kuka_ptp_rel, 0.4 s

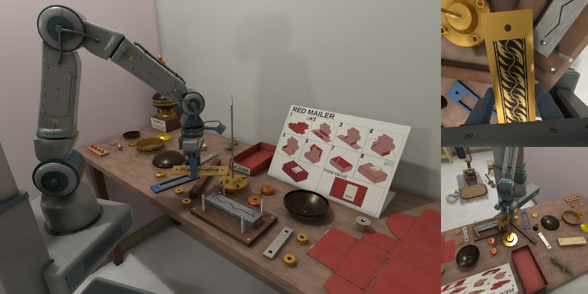R joints 59 9 2 122 -1 49 20, 266 -324 107, -1 0 -100, -97 -23 1, 55. Torso joints 376. Base. Camera -451 -653 528, 87 29 -40, 31 -95 -3

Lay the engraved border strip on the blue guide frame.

PTP_REL {A1 -7.12, A2 -4.03, A3 6.44, A4 6.86, A5 -0.59, A6 -2.86, A7 -8.19}
GRIP(45.2)
